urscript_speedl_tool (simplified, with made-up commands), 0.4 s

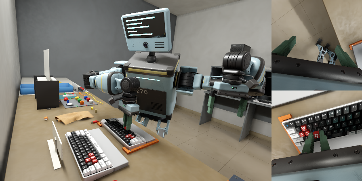R -16 308 634, 0 100 0, -59 0 81, 17. L 385 167 542, 0 100 -1, -100 0 8, 110. Base. Camera 375, 2 20 98, 100 -9 0

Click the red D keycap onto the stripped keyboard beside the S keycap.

right: speedl(in_tool([-0.005, -0.025, 0.020, 0.00, -0.01, -0.05]), a=5)
right: rq_move(225)
left: speedl(in_tool([0.000, 0.000, 0.000, 0.00, 0.00, 0.00]), a=5)
left: rq_move(0)
set_base([0.000, 0.000, 0.000])
